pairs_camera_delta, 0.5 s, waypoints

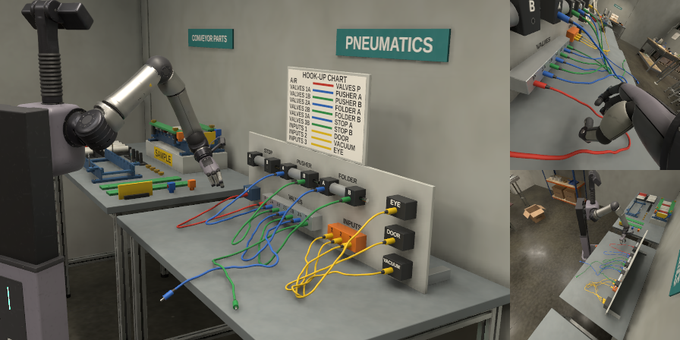R -112 58 2027, 38 88 28, 19 23 -96, 16, tips 14 20 90, 14 59 91, 6 37 62, -8 34 55. Base. Camera 1488, 1 -97 -23

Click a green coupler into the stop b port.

position x=-44 y=+1 z=-205 rotation rx=-0.3 ry=+35.5 rz=+5.8 grip=+1 thumb thumb_x=+0 thumb_y=+0 thumb_z=+0 index index_x=+0 index_y=+0 index_z=+0 middle middle_x=+0 middle_y=+0 middle_z=+0 ring ring_x=+0 ring_y=+0 ring_z=+0 | base forward=+0 left=+0 turn_left=+0.0
